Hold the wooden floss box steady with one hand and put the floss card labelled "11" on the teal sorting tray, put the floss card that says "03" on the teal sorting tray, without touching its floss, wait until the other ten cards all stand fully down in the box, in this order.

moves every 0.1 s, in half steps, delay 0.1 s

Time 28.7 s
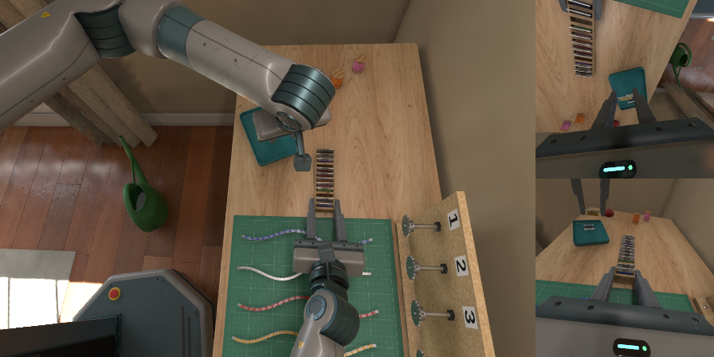C569 R519674301506550586600500493043e470627170 L494658336485592536405496470037e429588352

L473548516537490506500e530512473
L482558510527492504500e528526472
L490556504516494501500
L494544500508498500500
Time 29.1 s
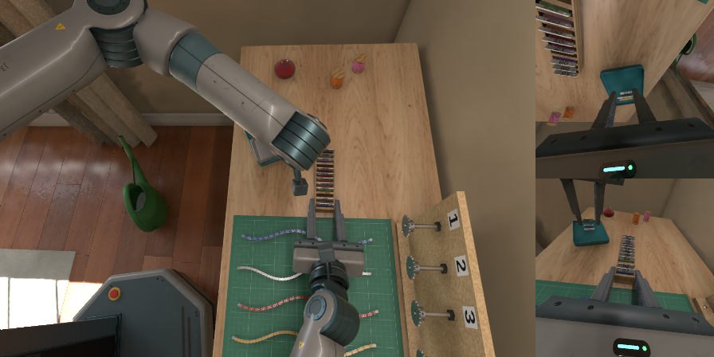C569 R519674300506550586600500493043e470627170 L490667338480584551406499465037e433590348

L497524497
L496510499
hold
hold
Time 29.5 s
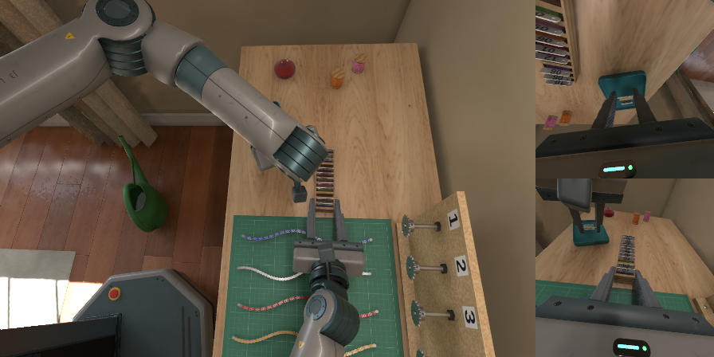C569 R519674301506550586600500493043e470627170 L490670338480583552406500465037e434592347

hold
L500512497
L499524499
L499528499
L499518499
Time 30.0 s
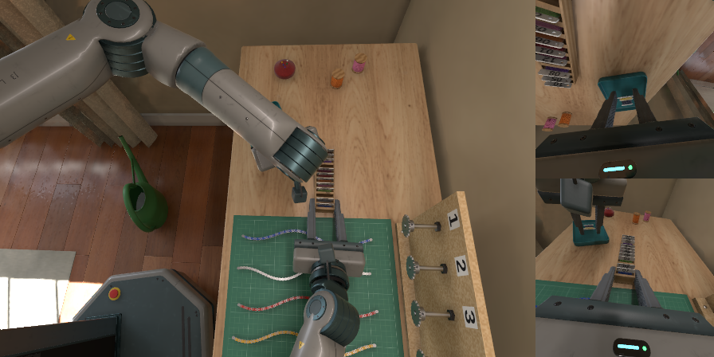C569 R519674300506550586600500493043e470627170 L490673338480583552406500465037e434594346

L499508496
L499502496500500500510
hold
hold
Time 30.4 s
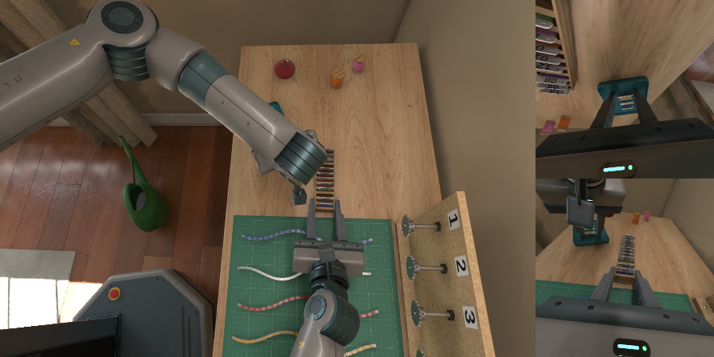C569 R519674301506550586600500493043e470627170 L490675338480583552406500465047e434595346

hold
hold
hold
L497478497
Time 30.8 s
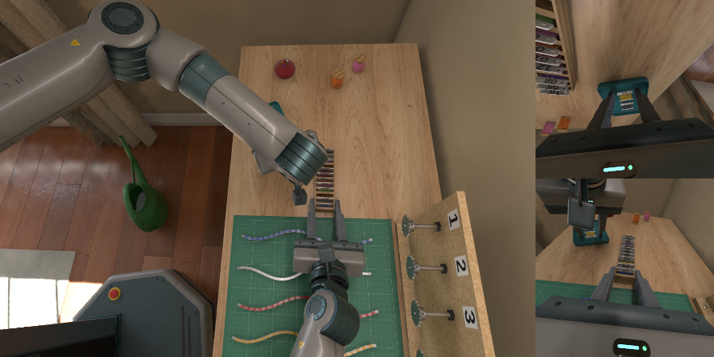C569 R519674301506550586600500493043e470627170 L490675338480583552406500465047e434595346

L497458497
L501430496497500500500e503460506
L506418492492502497503e501438510
L516422482480506497500e494436514
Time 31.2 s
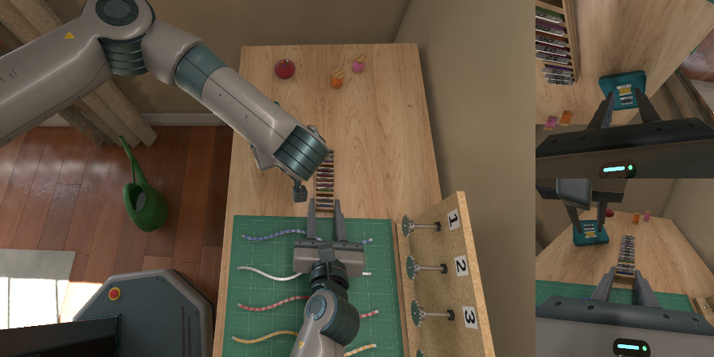C569 R519674301506550586600500493043e470627170 L491668338480583551406500465047e434592347

L525440472467510496500
L531464466459512496500
L534478463458512494503
L534488463458514494500
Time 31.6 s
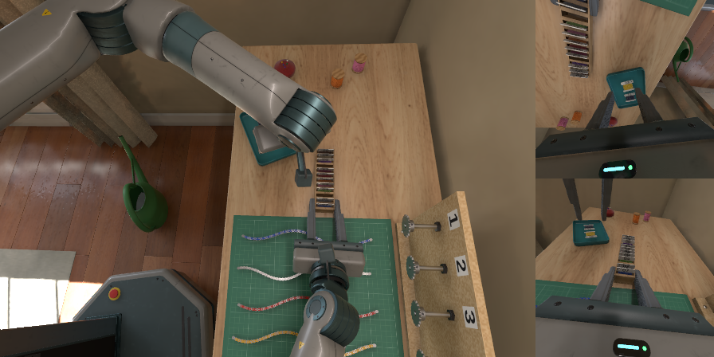C569 R519674301506550586600500493043e470627170 L496659333486593533404496472053e431583350

L534490463456514493500
L534492463456514493500
L535492465456514493504
L535492465456514493500
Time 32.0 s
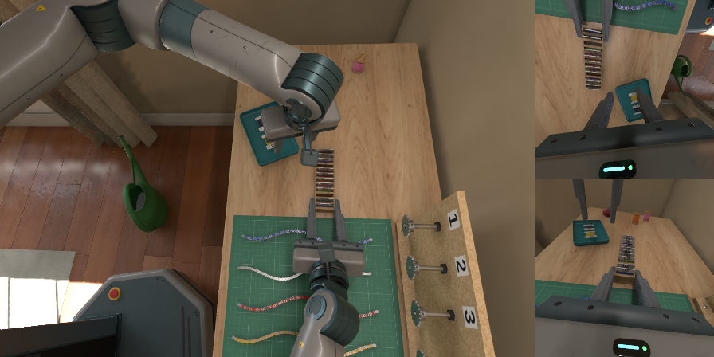C569 R519674301506550586600500493043e470627170 L502658327491599510402493481057e429584352

L535492465456512493500
L535492465456512493500
L535492465458512492503
L534494466458514492500
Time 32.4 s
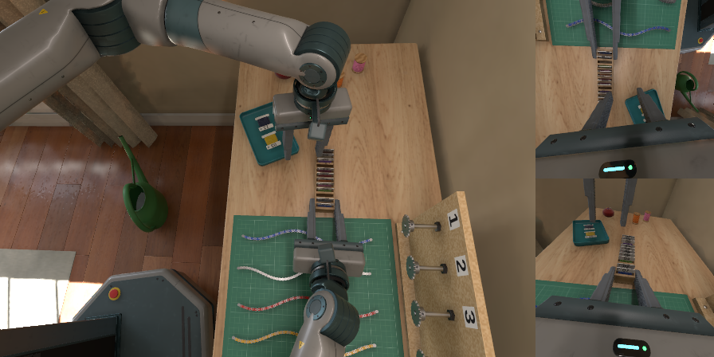C569 R519674301506550586600500493043e470627170 L508657322494599488401493489060e429586352

L534494466458514492500
L534494466456514493500
L534494466456514493503
L534504466456512493500e538530462
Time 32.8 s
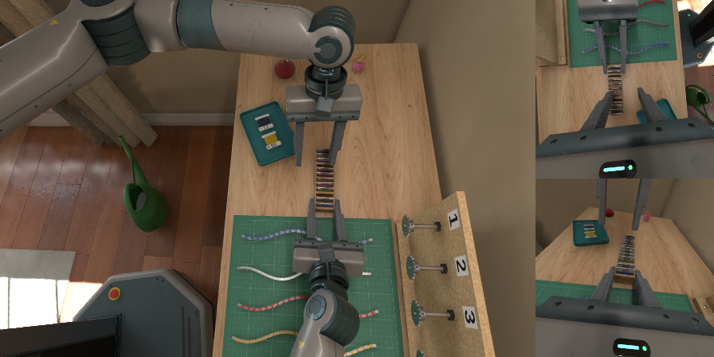C569 R519674301506550586600500493043e470627170 L514656317496593463400496499063e431590350

L531518469459512493497
L524548476470508496500
L513578484483506497500
L503586492
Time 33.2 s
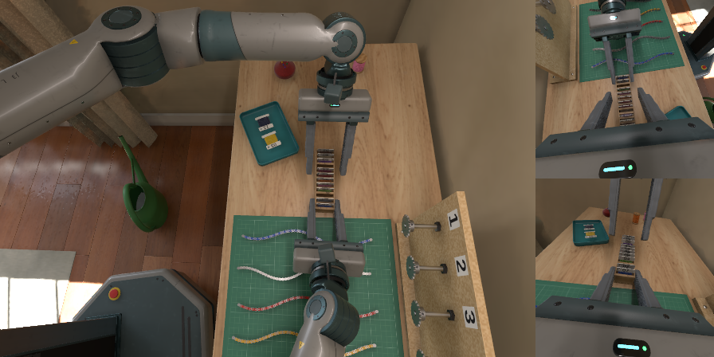C569 R519674300506550586600500493043e470627170 L520663312496582443400499507060e438598342

L499576496
L497552497
L496530499
hold
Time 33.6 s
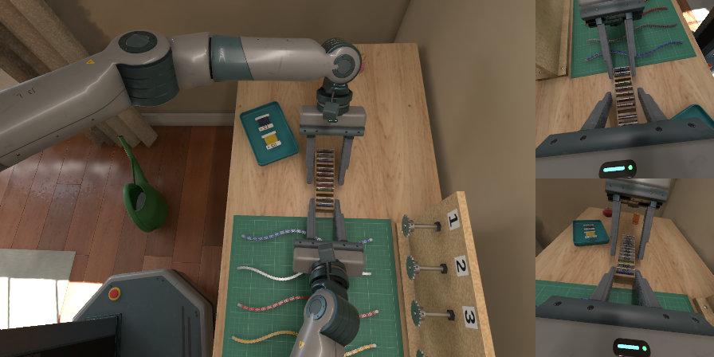C569 R519674301506550586600500493043e470627170 L520674312496582443400500507060e439604339

hold
hold
R497496497500500500523 L499498499500500500477
hold
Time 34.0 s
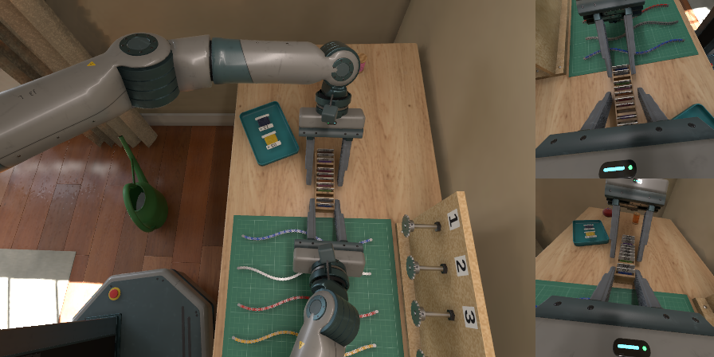C569 R519674301506550586600500493058e470627170 L520675312496582443400500507045e439604339

hold
hold
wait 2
R496482479501500499503 L497498497500500500490
R493466459501500499508 L497494497
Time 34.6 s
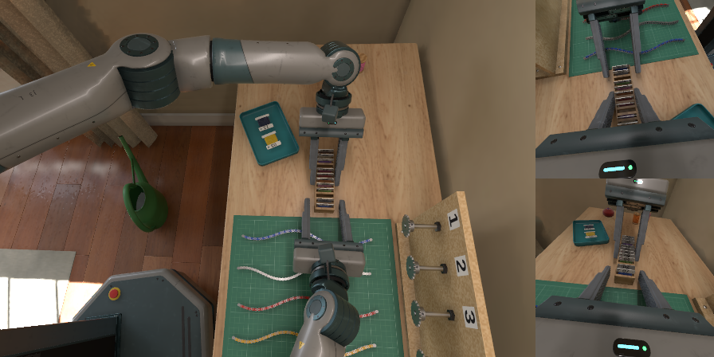C569 R519674300506550586600500493066e470627170 L520675312496582443400500507043e439604338

R492442435 L499482499500498500500
R490422425 L501468499500494500500
R490398431 L508464503500484500500
R490384442 L516472510500474500500
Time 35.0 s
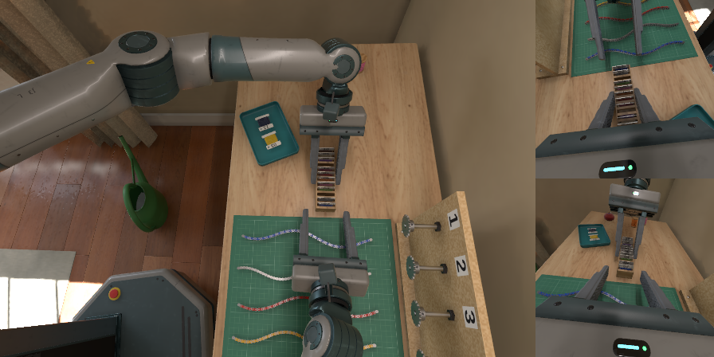C569 R518665290507550586600500492074e474623158 L520672313497582443400500505043e439603339

R492386460 L523482517500464500500e480490520
R493400473 L525488520499458499500
R496424482 L528490520499456499500
R496444487e511466489 L530494521499456499500
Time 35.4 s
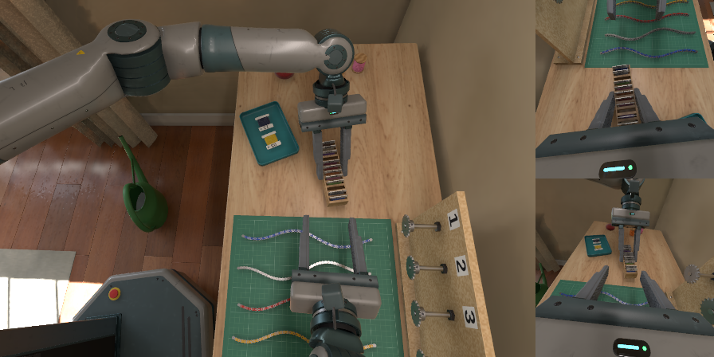C569 R517647284507550586600500492074e479613147 L524670316509582443401500484043e435601343

R496468490 L530496521500456500500
L530496521501456499500
L530494521501454499500
L530494521501454499500
